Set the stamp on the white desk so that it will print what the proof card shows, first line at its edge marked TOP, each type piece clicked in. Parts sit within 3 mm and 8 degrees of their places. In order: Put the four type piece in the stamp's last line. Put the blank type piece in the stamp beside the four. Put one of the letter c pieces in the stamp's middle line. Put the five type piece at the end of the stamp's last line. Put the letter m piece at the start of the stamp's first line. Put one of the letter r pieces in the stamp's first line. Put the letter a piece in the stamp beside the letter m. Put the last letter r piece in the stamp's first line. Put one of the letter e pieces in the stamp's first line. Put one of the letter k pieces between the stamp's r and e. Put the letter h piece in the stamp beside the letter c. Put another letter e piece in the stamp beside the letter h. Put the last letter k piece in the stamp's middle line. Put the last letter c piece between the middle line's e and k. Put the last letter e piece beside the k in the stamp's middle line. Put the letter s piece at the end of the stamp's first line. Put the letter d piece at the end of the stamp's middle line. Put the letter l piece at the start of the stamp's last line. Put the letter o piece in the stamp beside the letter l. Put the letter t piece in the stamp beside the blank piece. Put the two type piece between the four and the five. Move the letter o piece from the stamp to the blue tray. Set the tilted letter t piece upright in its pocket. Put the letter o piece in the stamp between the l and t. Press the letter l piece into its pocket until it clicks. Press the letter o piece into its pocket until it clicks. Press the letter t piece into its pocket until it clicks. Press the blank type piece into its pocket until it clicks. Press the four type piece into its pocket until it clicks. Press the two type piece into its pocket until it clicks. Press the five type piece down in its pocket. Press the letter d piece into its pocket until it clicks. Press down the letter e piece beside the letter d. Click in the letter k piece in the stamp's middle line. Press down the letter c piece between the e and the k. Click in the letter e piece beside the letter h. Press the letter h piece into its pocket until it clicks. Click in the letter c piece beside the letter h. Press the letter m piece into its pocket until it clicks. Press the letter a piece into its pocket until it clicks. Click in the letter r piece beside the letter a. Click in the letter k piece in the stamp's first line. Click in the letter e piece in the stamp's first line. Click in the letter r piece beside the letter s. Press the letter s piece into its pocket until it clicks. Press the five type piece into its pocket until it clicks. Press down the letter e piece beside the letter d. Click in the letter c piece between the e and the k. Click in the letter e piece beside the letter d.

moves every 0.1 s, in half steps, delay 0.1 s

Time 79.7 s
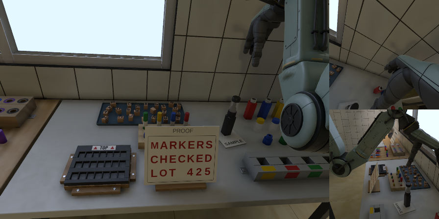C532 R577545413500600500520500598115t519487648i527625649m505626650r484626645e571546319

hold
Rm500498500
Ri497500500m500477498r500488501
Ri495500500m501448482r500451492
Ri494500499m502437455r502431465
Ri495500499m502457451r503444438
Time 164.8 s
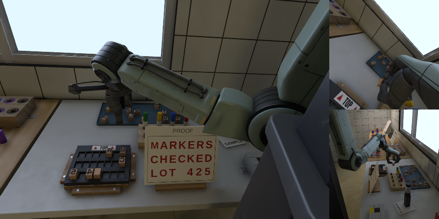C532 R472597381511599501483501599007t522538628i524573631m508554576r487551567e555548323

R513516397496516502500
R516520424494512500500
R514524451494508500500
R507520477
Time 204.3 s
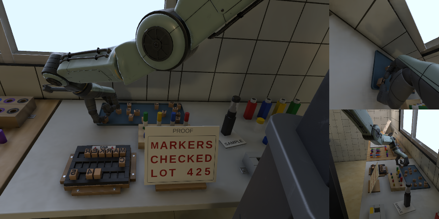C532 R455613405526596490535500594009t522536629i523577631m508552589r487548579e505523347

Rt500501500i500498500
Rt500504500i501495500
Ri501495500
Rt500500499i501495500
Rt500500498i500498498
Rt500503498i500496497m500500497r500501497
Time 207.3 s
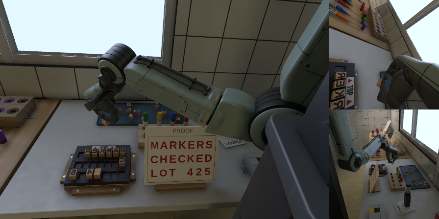C532 R462598384516597520418502557007t522537629i524573631m508554576r487551567e558549322

R511496470497446500500
R512498471497448500500
R512500471498448499500
R512500471498446499500
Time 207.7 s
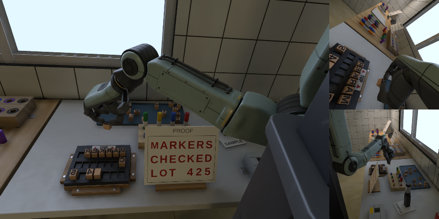C532 R464597377506597525402502519007t522537629i524573631m508554576r487551567e565549319

R512498471497444497500
R514500469497442497500
R512500468498440499500
R513502467497436497500
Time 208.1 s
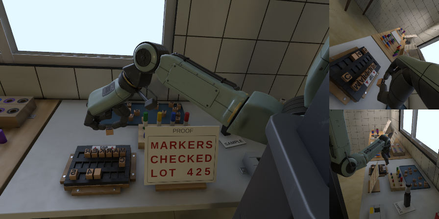C532 R467597370497597525403503476007t522537629i524573631m508554576r487551567e567549318

R515502465497432497500
R513502464497430497500
R515504462497426497500
R515506462498426496500
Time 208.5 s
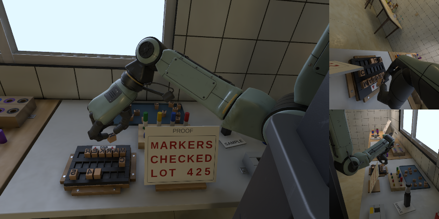C532 R469597363487597521423503437007t522537629i524573631m508554576r487551567e563549321

R515508462498426496500
R515510465498428496500
R511512470498436496500
R508514475498450496500
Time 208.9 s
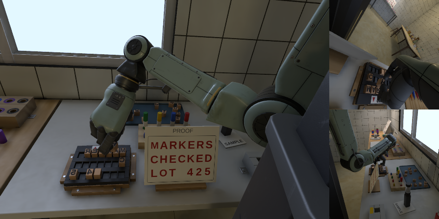C532 R472598353478597510475504403007t522537629i524573631m508554576r487551567e556548327

R507516483500464497500
R505514491500480497500
R503510497
R500506500
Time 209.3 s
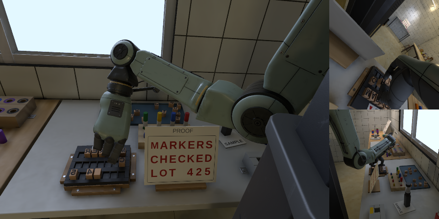C532 R474602349477597503504504400007t522537629i524573631m508554576r487551567e551547329

hold
hold
hold
Rt501507497i501493496r499501500
Rt501505498i501495497
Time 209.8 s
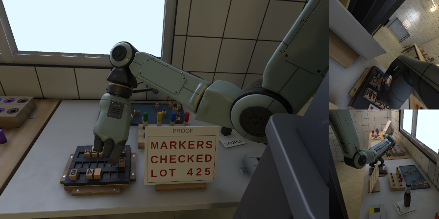C532 R474602349478597503504504400007t522537629i524573631m508554576r487551567e551547329

Rt501504499i501496498m500500501
Rm500500502r500500501
Rr501499502
R498502499502500501500
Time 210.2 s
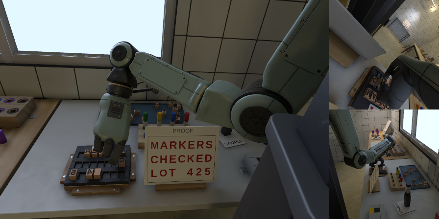C532 R474602349478597503504504400007t523537629i524572631m508554577r486552568e551547329

R498508499502500504500m500500501
R498514499t500505498
R501516498500498503500
R500516500m500500499r500501499
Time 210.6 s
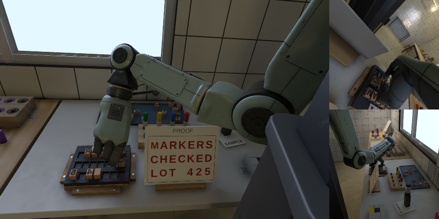C532 R473604349476597504504505400007t523537629i524572631m508554578r487551569e552547329

R500516500
R500510500
R500506500t501506497m500500499
Ri500495498r499500499
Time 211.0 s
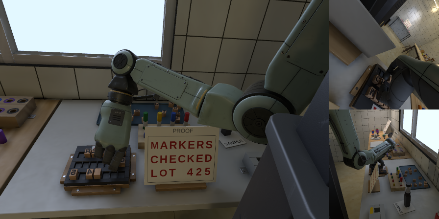C532 R473607349475597504505505400007t522537629i524573631m508554577r487552568e552547329

hold
Ri501494497r500500499
hold
Rt501504498i501496498
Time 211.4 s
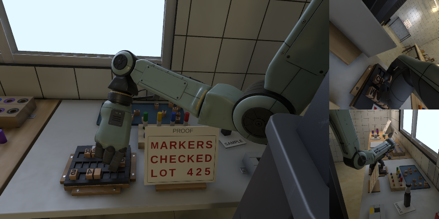C532 R473608349475597504505505400007t523537629i524573631m508554576r486552567e552547329

Rt500502499i500498499
Rt499500500i500501500
Rt500499500
Ri500501500
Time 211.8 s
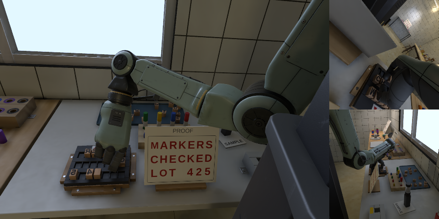C532 R473608349475597504505505400007t523537629i524573631m508554576r486552567e552547329

Rt500497500i499504500m500499504r500499504
Rt500499500m500500507r500499506
Ri500502500m500500507r500499506
Rm500500507r500499506
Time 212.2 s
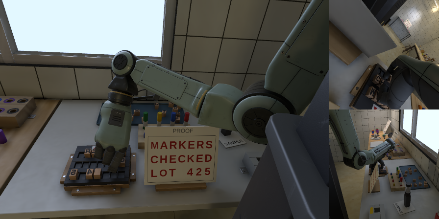C532 R473608349475597504505505400011t523535629i523577631m508553580r486551571e552547329

R500498500m500499506r500499506
R500492500r500499505
R500486500m500500502r500499503
R501482498
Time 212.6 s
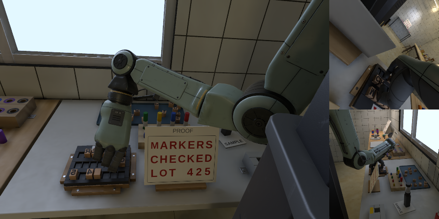C532 R473607349475597504505505400010t523536629i524577631m508552588r487549579e552547329

R501486498
hold
hold
hold
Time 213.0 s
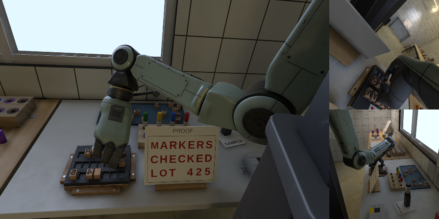C532 R473604348475597504505505400010t523536629i524577631m508552589r487548580e552547328

R499494504500504500500t499503500i500497500
R498488514500508500500t500503499i500497499
R491486540500518497500t501510495i502490495m500500497r500500497
R485484569500530494500t500501500i500499500m500500501r500499500
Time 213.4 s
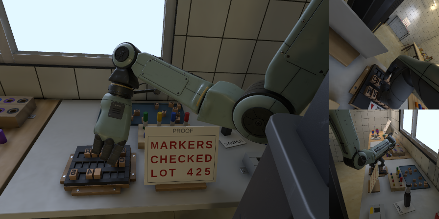C532 R473603351476597505500505400006t522538628i524574630m508552589r487548580e552547329

R485486599498544493500t500503499i500496499m500500499r500500499
R490488617497552495500t499496502i499504502m500500502r500500501
R504492623497556495500
R518496622497558492500r500500501
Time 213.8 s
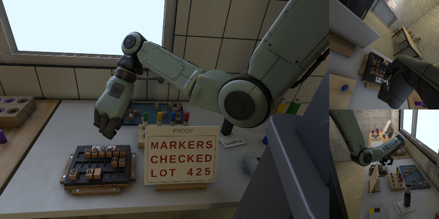C532 R471600374483598509466503406003t522540628i524572630m508552589r487548579e547545337

R533500617495560493500
R547502613497562495500
R565504602497564495500
R581506587495566496500
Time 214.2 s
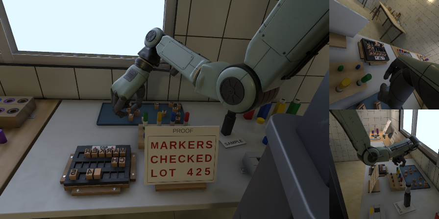C532 R479600399493599510428502431005t522539628i524574630m508552590r487548579e548543346

R595510568494566498500
R604514552493566496500
R611518531491568498500
R614520515493566499500
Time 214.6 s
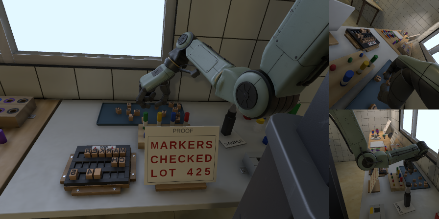C532 R501602413499600506403501475005t522539628i524574630m508552590r487548579e557545343

R605526502494560500500
R589530493494552500500
R557536489496536499500
R528540493500518497500
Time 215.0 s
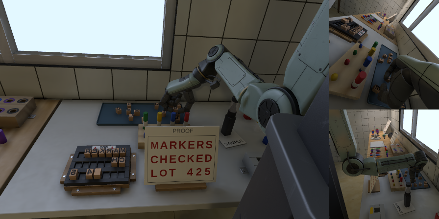C532 R522608414499600500402499518005t522539628i524574630m508552590r487548579e565548330

R510530495
R503514497
R500504500
hold
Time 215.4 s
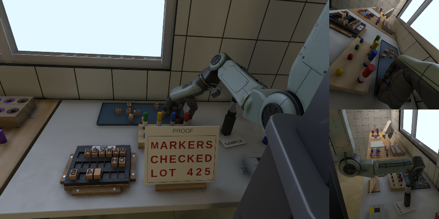C532 R524613413500600500402500522005t522539628i524574630m508552590r487548579e566549326

R500500500
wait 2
R498500499t500505500i500497500
R497500500499502502500t500506500i500496500
Ri500496500
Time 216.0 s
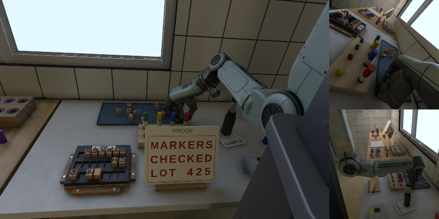C532 R524613413500600500402500522004t522540629i524573630m508552590r487548579e566549326

R500500500500500500500t500499500i500499500
Rt501502498i501497498m500500499r500500499
Rt501503498i501497498m500500496r500500497
Rt501504498i501496498r500500496
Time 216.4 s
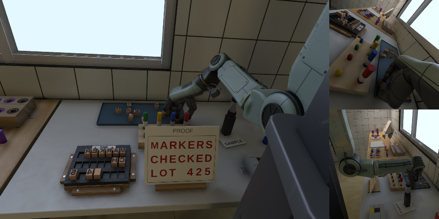C532 R524613413500600500403500523001t522541628i524571630m508552589r487548579e566549326

Rm500500496r500500496
Rt500505498i500495498m500500496r500500497
Rt500506498m500500496r500501497
Ri501494497m500500496r500501497
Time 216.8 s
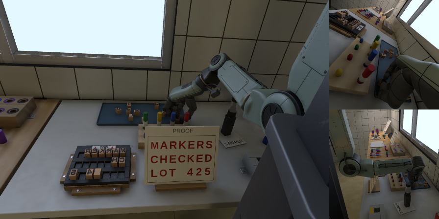C532 R524613413500600500403500523001t522542628i524571630m508552584r487548574e566549326

Rt501507497i501493497m500500496r500501497
R500498500
R500492500m500501497r500501497
R497484503500498500500
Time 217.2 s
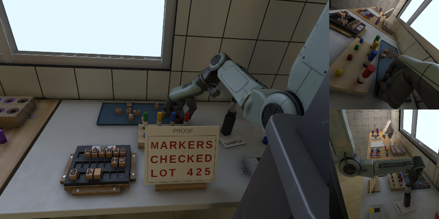C532 R524613413500600500403500523001t522542629i524571631m508552579r487550571e566549326

R482472511500490500500
R463462521500478500500m500501499r500501499
R437474532500462500500
R416492541500450500500
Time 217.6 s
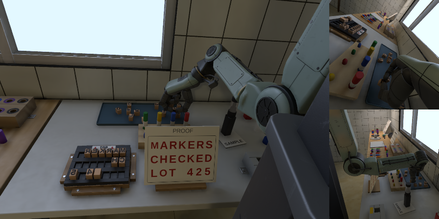C532 R518607416500600500401500511002t522542629i524571631m508554577r486551568e565548331

R408500541500448500500
R410504535499452502500
R437518520499468502500
R475534507500486500500
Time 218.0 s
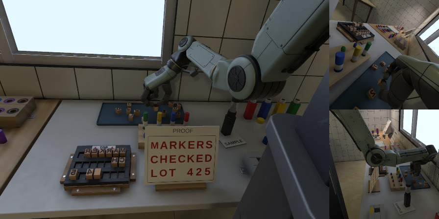C532 R498607424500600500404500474002t522542629i524571631m508554576r486551568e555542355

R498534499
R503518500
R503508500
hold
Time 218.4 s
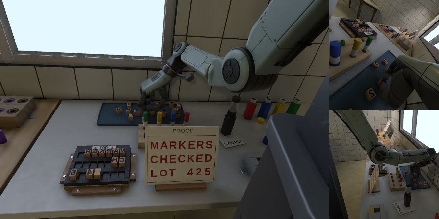C532 R497613425501600500404500471002t522542629i524571631m508554576r486551568e553539359

hold
hold
hold
Rt501505498i501495498
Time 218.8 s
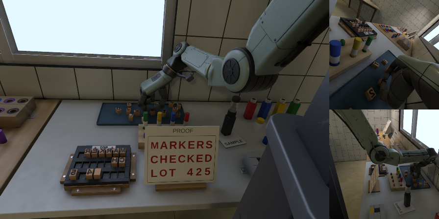C532 R497613425500600500404500471002t522542629i524571631m508554576r486551568e553539359

Rt500501500i500499500
Rt500499500i500501500
hold
Rt500498500i500502500
Rt500498500
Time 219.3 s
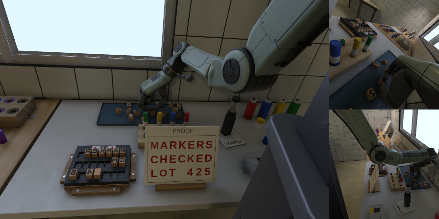C532 R497613425500600500404500471004t522541629i524572631m508554576r486551568e553539359

Rt500496500i499504500m500500501r500499501
Rt500496500m500499506r500498506
Rm500500507r500499506
Rm500500507r500499507
R500498500m500499506r500499506
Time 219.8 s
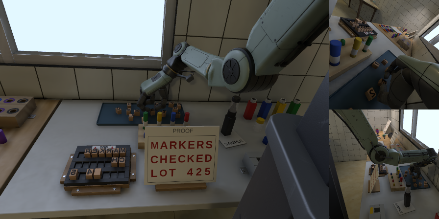C532 R497613425500600500404500471009t522536629i523576631m508554582r487549573e553539359

R500492500m500499505
R500486500502506501500m500499504
R501484498502522501500r500500501
R501486498503540500500r500500501
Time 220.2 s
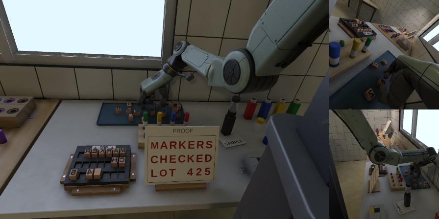C532 R497612425500600500404500473010t522536629i523577631m508552588r487548579e553540358

R501490498504556501500
R501494498507564501500
R503498497507564498500
R501498498507560498500
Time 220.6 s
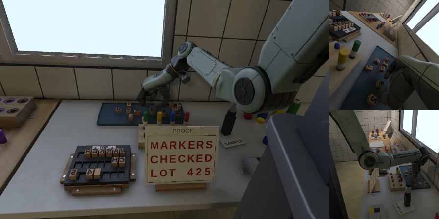C532 R498610425500600502400500505010t522536629i523577631m508552589r487548580e558545344

R500498500506556500500
R500498500506554500500
R501500498505550497500
R501500498505548497500
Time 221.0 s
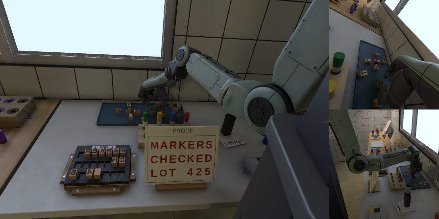C532 R498609425504600506415500553010t522536629i523577631m508552589r487548580e561548332

R500500500505546497500
R498502499503544497500
R499500502503542497500
R500500500503542497500
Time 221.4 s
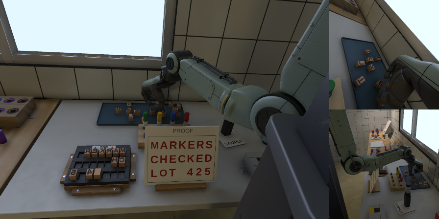C532 R498609424508599506439500579010t522536629i523577631m508552589r487548580e562548327

R500502500503540497500
R500506500501534496500
R500514500500522497500
R500520500501512498500
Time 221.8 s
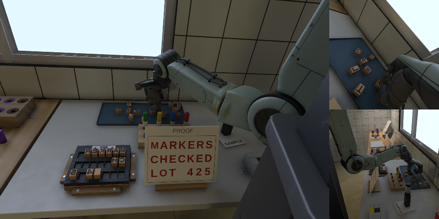C532 R499609425512599505462500593010t522536629i523577631m508552589r487548580e560548328

R500518500
R500510500
R500504500
hold
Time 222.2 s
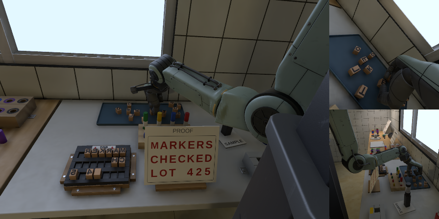C532 R499613425513599505470500595010t522536629i523577631m508552589r487548580e559548328

hold
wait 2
R503500500498502499500t500502500i500497500
R504498498498504499500t501505500i501494500
hold
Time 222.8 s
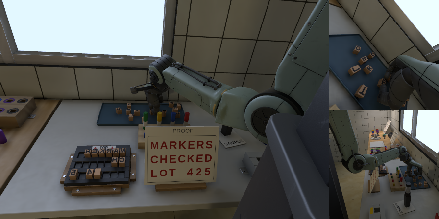C532 R499613425514599504470500596009t522536629i523576631m508552589r487548580e559548328

R500500500t500498500i500499499
Rt500501498i500497497m500500499r500500499
Rt501504497i501494497m500500496r500500496
Rt501503499i501497499
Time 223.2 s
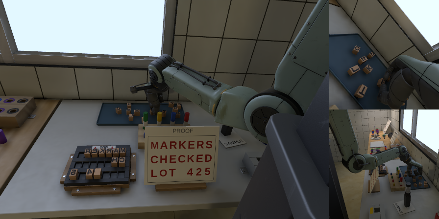C532 R499613424514599504472500596007t522537629i524573630m508552589r487548579e559548328

Rt501504499i501496499m500500496r500500496
Rt501505498i501495498m500500496r500500497
Rt500506498m500500496r500500497
Rt501507497i501494497m500500496r500501497
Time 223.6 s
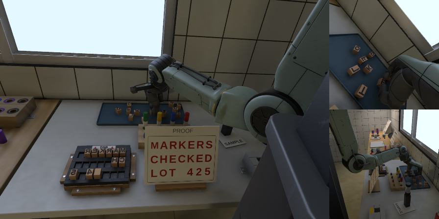C532 R499613425514599504472500596006t522537629i524573631m508552584r487549574e559548328

hold
Rt501508497i501492497m500500497r500501497
R500492500
R498482499m500501497r500501497
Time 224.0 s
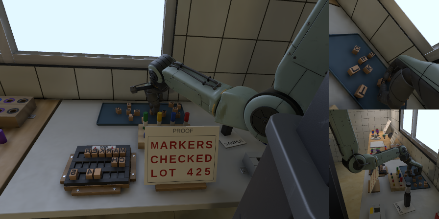C532 R499613425514599504472500596006t522537628i524573631m508552579r487550571e559548328

R487464497500492500500
R468450491499478502500
R441454480499458502500
R418470465500442500500
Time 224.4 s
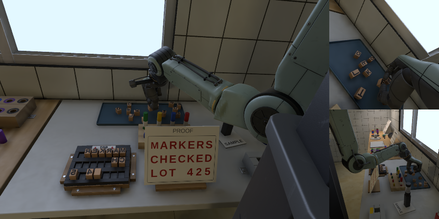C532 R496606423513599505464500593007t522537629i524572631m508553576r487551568e559548328

R411480456497436500500
R413484447497434500500
R418488439499432502500m500501499r500501499
R426490430497430503500
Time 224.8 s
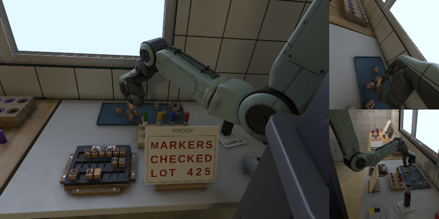C532 R480601416511599509430501572007t522537629i524572631m508553576r487551568e556548330

R434490423496430502500
R443492420496430502500
R452494415497428500500
R462494410497428500500
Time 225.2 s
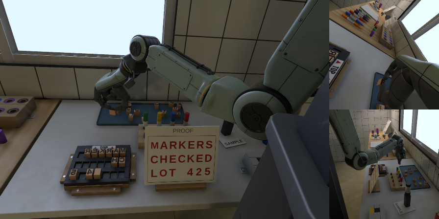C532 R462598398505599513402502520007t522537629i524572631m508554576r487552567e553547331

R473496407497426500500
R483498408496426499500
R494498410496424499500
R504500413496424499500
